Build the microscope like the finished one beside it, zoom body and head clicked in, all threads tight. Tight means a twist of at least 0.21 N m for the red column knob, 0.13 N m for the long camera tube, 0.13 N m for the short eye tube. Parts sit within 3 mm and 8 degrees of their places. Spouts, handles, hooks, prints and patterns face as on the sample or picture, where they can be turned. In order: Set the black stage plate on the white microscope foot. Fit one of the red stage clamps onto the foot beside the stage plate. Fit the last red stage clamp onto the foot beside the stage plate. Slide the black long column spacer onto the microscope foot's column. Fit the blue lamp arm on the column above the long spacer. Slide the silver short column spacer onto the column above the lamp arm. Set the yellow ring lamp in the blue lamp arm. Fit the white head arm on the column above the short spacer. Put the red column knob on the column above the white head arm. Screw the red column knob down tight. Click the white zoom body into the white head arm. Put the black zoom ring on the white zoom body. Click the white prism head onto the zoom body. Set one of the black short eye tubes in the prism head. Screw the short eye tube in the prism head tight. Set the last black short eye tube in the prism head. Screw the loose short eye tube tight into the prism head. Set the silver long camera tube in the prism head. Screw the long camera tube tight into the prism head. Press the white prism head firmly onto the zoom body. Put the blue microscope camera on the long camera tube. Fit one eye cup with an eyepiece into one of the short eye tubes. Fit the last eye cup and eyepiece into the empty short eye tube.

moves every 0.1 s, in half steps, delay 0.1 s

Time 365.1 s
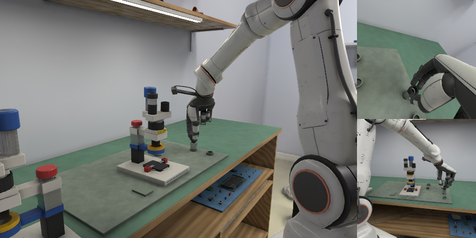C513 R516571502500600506492494600020t520547675i533589677m508588677r486561580l469560572e559468377

R501512498
R501514498
R501516498
R501522498
R501526498
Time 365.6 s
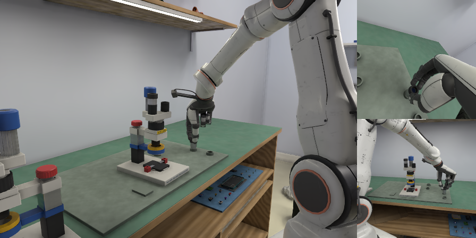C513 R516574502499600506492494599020t521547675i533588677m508588677r486561580l469560572e558468379

R501532496
R501536496t505535486i498483494
R501536496
hold
R501536496
hold
R501534496
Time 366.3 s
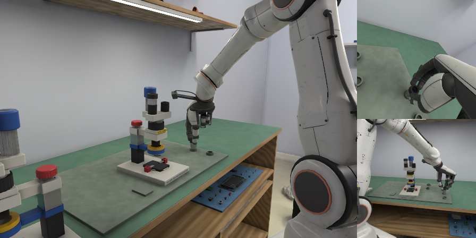C513 R516575502499600507492493599020t521547675i534588677m508588676r486561580l469560572e558468379

R501526496
R501514496
R501492498
R501464498
R501430498
R501412498
